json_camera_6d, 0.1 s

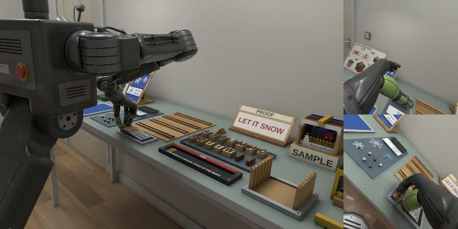R -198 39 1094, -3 96 28, 53 -23 82, 19, tips 15 30 124, 24 64 125, 6 64 125, -10 40 66, -21 39 59. L -264 -330 1220, 84 49 24, -7 53 -84, 96, tips 15 12 123, 21 -106 124, 4 -106 125, -13 -107 122, -28 -104 102. Base. Camera 1229, 4 -95 -30
{"right": {"position": [-0.198, 0.039, 1.094], "rotation": [-0.848, -0.175, 0.500, 0.529, -0.226, 0.818], "gripper": 0.019, "thumb": [0.015, 0.030, 0.124], "index": [0.024, 0.064, 0.125], "middle": [0.006, 0.064, 0.125], "ring": [-0.010, 0.040, 0.066], "little": [-0.021, 0.039, 0.059]}, "left": {"position": [-0.264, -0.330, 1.220], "rotation": [0.543, -0.688, -0.481, -0.073, 0.533, -0.843], "gripper": 0.096, "thumb": [0.015, 0.012, 0.123], "index": [0.021, -0.106, 0.124], "middle": [0.004, -0.106, 0.125], "ring": [-0.013, -0.107, 0.122], "little": [-0.028, -0.104, 0.102]}, "base": [0.000, 0.000, 0.000]}

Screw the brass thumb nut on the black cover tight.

{"right": {"position": [-0.196, 0.039, 1.095], "rotation": [-0.848, -0.180, 0.499, 0.529, -0.235, 0.815], "gripper": 0.011, "thumb": [0.015, 0.034, 0.124], "index": [0.024, 0.059, 0.125], "middle": [0.006, 0.060, 0.125], "ring": [-0.010, 0.040, 0.065], "little": [-0.021, 0.039, 0.059]}, "left": {"position": [-0.264, -0.330, 1.220], "rotation": [0.544, -0.687, -0.481, -0.073, 0.533, -0.843], "gripper": 0.096, "thumb": [0.015, 0.012, 0.123], "index": [0.021, -0.106, 0.124], "middle": [0.004, -0.106, 0.125], "ring": [-0.013, -0.107, 0.122], "little": [-0.028, -0.104, 0.102]}, "base": [0.000, 0.000, 0.000]}
